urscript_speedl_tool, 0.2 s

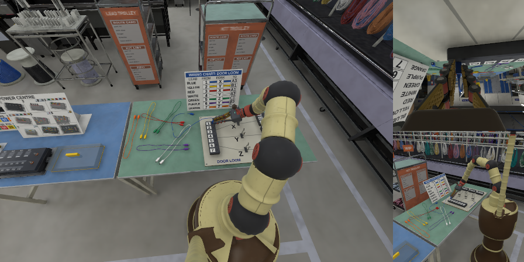R 141 826 611, -85 53 5, -6 -1 -100, 12. Base. Head -13 57. Camera 895, 0 84 54, 100 0 0

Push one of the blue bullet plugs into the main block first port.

speedl(in_tool([0.000, 0.000, 0.000, 0.00, 0.00, 0.00]), a=5)
rq_move(204)
set_base([0.000, 0.000, 0.00])
set_head([0.00, 0.00])
